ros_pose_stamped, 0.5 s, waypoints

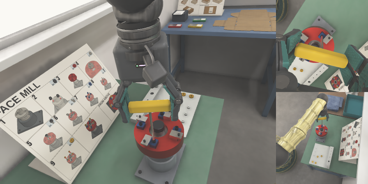R 742 186 273, 0 0 -100, 98 21 0, 83. Base. Camera 658 434 522, 30 -73 -61, -95 -28 -14
pose: {position: {x: 0.7420, y: 0.1857, z: 0.2733}, orientation: {x: -0.628, y: -0.778, z: 0.001, w: 0.001}}
gripper: {position: 0.0827}
base: {forward: 0.0000, left: 0.0000, turn_left: 0.000}

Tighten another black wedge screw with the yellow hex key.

pose: {position: {x: 0.7404, y: 0.1841, z: 0.2727}, orientation: {x: -0.155, y: -0.988, z: 0.004, w: -0.002}}
gripper: {position: 0.0726}
